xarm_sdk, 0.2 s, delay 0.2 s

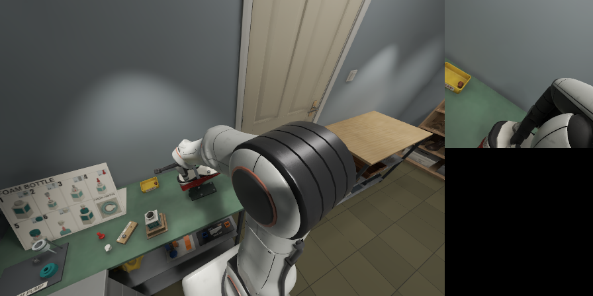R 559 41 212, 0 -1 -100, 100 -10 0, 1, tips 21 49 176, 23 80 178, 10 64 89, -14 60 80, -31 59 73. Base. Camera 16 117 835, 67 -36 -65, -47 -88 0
arm.set_servo_cartesian([559.2, 41.3, 211.9, 179.9, 0.4, 84.4])
arm.set_gripper_position(8)
arm.move_thumb(21.3, 49.2, 176.2)
arm.move_index(23.0, 80.0, 177.9)
arm.move_middle(9.5, 63.7, 89.2)
arm.move_ring(-14.1, 60.3, 80.1)
arm.move_little(-31.0, 59.3, 72.8)
base.move(0.0, 0.0, 0.0)

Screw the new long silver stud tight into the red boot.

arm.set_servo_cartesian([557.3, 40.3, 211.2, 179.3, 1.3, 71.1])
arm.set_gripper_position(0)
arm.move_thumb(24.2, 68.1, 170.1)
arm.move_index(26.0, 61.4, 170.9)
arm.move_middle(9.4, 63.3, 89.2)
arm.move_ring(-14.3, 60.7, 79.9)
arm.move_little(-30.3, 58.9, 73.4)
base.move(0.1, 0.0, 0.0)
